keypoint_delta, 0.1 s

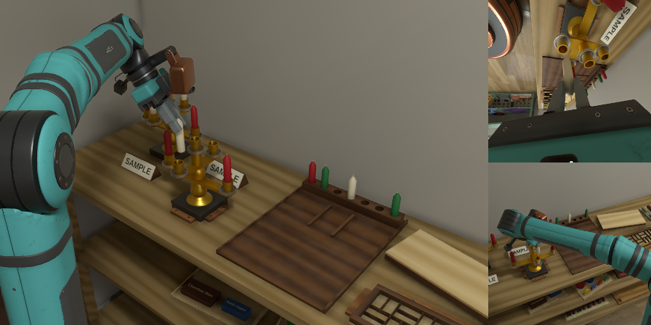R -159 525 1060, 50 86 -11, 21 0 98, 17. Camera 782, -1 51 86, 100 2 0

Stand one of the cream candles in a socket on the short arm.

R491505501503501516496501482
